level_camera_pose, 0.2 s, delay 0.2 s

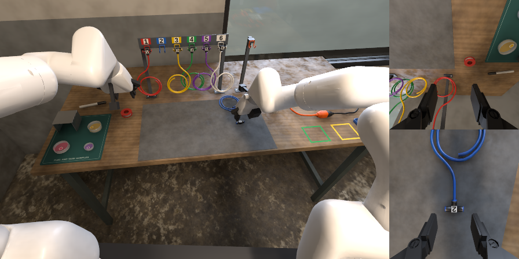R 221 637 679, -9 94 32, 96 0 26, 54. L -261 468 620, 1 91 41, -100 4 -7, 54. Camera 704, 0 73 68, 100 0 0
R555659420491594532596500526054 L435617405501591541400504493054

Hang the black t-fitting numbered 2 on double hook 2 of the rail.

R554667423491594532597500525054
